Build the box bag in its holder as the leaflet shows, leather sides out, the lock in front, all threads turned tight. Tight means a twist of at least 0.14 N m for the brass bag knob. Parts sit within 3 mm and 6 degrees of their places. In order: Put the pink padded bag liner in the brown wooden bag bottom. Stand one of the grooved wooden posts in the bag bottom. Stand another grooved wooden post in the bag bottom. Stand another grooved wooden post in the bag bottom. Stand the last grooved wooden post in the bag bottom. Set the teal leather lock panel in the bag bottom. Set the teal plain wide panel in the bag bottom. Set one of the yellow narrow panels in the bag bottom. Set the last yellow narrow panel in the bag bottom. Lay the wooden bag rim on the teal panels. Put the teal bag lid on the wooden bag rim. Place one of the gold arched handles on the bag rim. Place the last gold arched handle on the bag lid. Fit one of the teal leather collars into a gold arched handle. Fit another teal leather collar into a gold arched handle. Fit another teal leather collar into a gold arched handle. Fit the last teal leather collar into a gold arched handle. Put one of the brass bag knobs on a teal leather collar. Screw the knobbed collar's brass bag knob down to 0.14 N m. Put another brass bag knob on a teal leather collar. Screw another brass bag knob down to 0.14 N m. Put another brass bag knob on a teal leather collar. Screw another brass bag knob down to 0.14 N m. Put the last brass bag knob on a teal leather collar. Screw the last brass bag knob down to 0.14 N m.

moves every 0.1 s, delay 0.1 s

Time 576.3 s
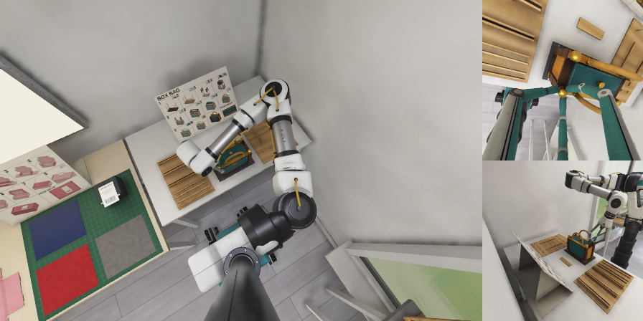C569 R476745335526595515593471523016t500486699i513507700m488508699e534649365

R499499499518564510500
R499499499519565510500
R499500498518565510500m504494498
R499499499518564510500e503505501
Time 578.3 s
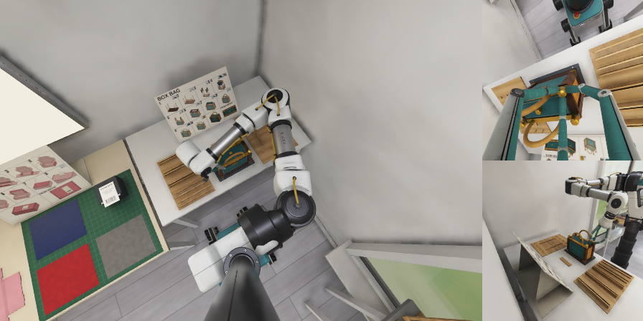C569 R476746335527595515414517548015t500485699i512506699m488508699e536660365

R500500499518565510500i493498499m506491497
R500500499519564510500
R500500499519564510500i491502499
R500500499519564511500
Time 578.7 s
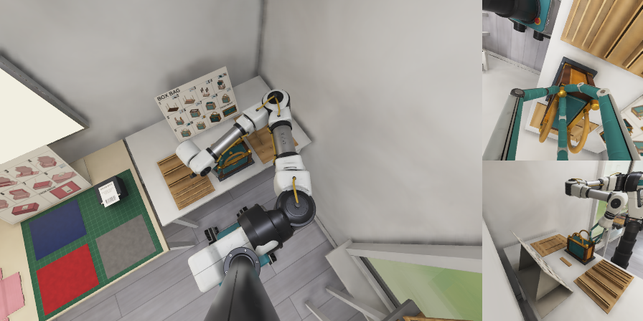C569 R476745335527595515469494595015t500486699i513503699m487507699e537662365

R500500499519565511500i490505498e505507499
R501500499515554509500
R500500499510534505500
Ri490498497
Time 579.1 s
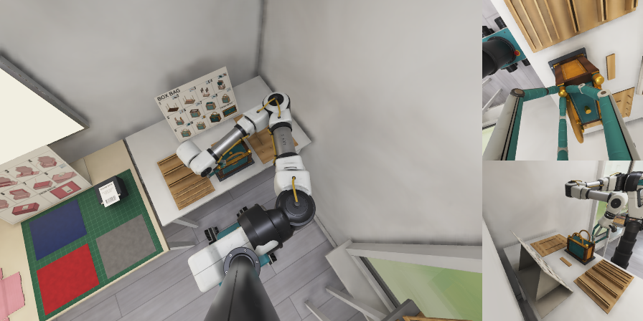C569 R476746335527595515540475588015t500486699i512508700m487506699e538665364

hold
hold
Rm509495496
Rt500504498i493499498m507496497
R500499499499497500500t500501499i498500499m502499499
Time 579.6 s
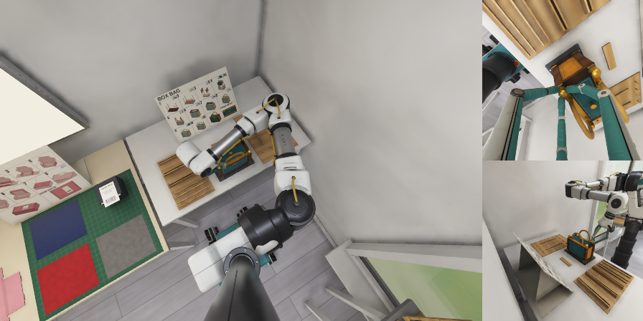C569 R476746335527595515552472581015t500486699i512507699m486505699e537666364

R500499499498494499500t500499500i501500500m499500500
R500499499498491499500t500499500i501501500m499500500
R500499499497488498500t500498500i501501500m498501500
R500499499493475496500t500498500i502502500m498501500
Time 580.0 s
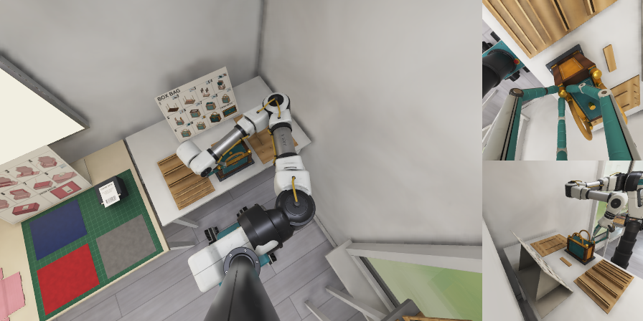C569 R476746335527595515547474584018t500484699i513507699m485506699e538666364

R500499499489460493500t500497500i503502500m498501500
R500499498485448491500
R499499498484443491500m499501500e500491501
R499499498484442491500m500502500
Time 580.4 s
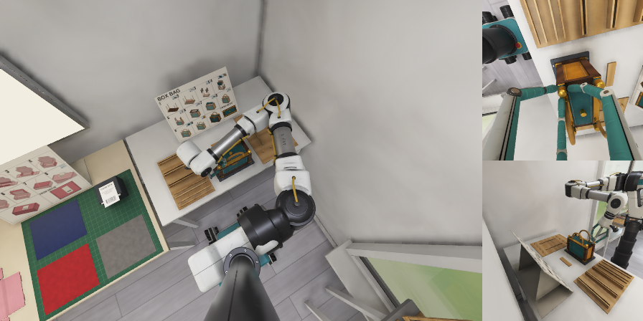C569 R476746335527595515510481598025t500481699i516509699m483507699e537665364

R499499499484442491500
R500499498484441490500
R500499499483441490500
R500499499483441490500
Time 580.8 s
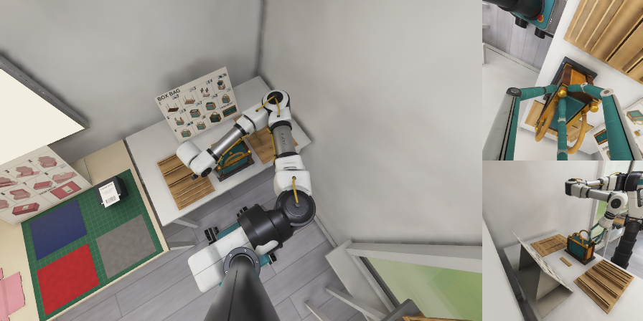C569 R476746335527595515446502584025t500481699i516510699m483509699e537662365

R500499499483442490500e501492501
R500499498484442491500
R499499498484445492500
R500498499487460499500
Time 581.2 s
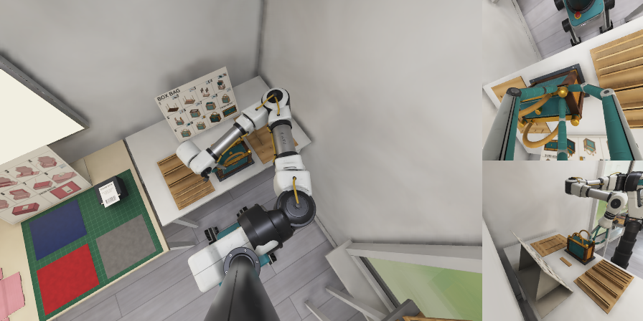C569 R476746335527595515407522530025t500481699i516510699m483509699e536659365

R502498500489478507500
R504499501491492513500
R505500501491498515500
R505500501491500516500
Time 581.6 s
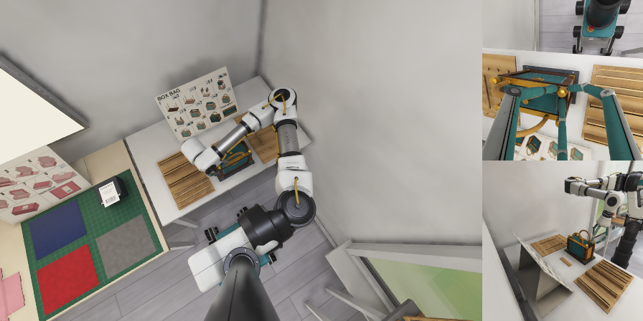C569 R476746335519598510402519493025t500481699i516510699m483509699e545659365

R504500501492500515500
R502499501494500511500
R501499499497500506500
hold
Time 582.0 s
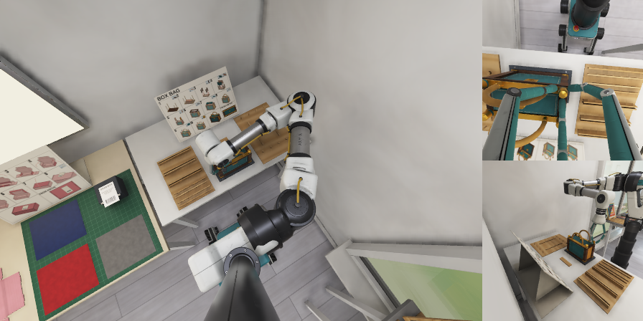C569 R476746335502600501400502491025t500481699i516510699m483509699e560661363

hold
hold
hold
hold
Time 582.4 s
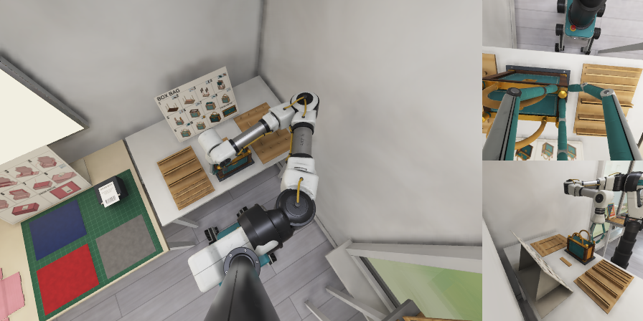C569 R476746335500600500400500492025t500481699i516510699m483509699e562662362

hold
R500500499
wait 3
R499499499t500501500i498499500m503499500
Rt500504500i496497500m504498500
Rm504498500
R499498498t500504500i497498500m504498500
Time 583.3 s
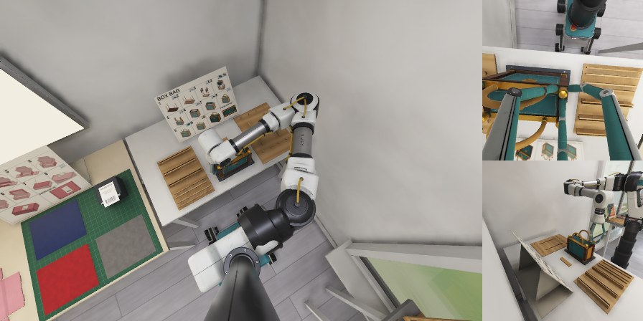C569 R476746335500600500400500492021t500483699i514508699m485508699e562662362

Rt500501500i497498499m502499499
Rt500506498i489494496m510495496
R499499499t500511496i483490493m516491493
Rt500512496
Rt500511496
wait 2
